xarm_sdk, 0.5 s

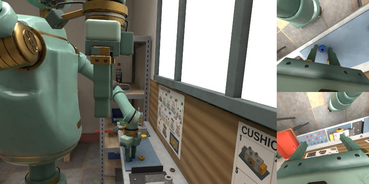R 277 -402 414, 0 0 -100, 0 100 0, 110. L 361 125 16, -1 0 -100, 67 74 0, 35. Base. Camera 299 -715 480, 11 98 -16, 99 -10 3
right.set_servo_cartesian([276.6, -401.6, 414.1, 180.0, 0.0, 180.0])
right.set_gripper_position(850)
left.set_servo_cartesian([361.4, 125.1, 15.6, -179.8, -0.5, 137.8])
left.set_gripper_position(268)
base.move(0.0, 0.0, 0.0)

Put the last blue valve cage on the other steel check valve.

right.set_servo_cartesian([276.4, -401.3, 414.3, 180.0, 0.0, 180.0])
left.set_servo_cartesian([360.9, 125.4, 15.5, -179.3, -0.3, 137.8])
left.set_gripper_position(45)
base.move(-0.1, -0.1, 0.0)
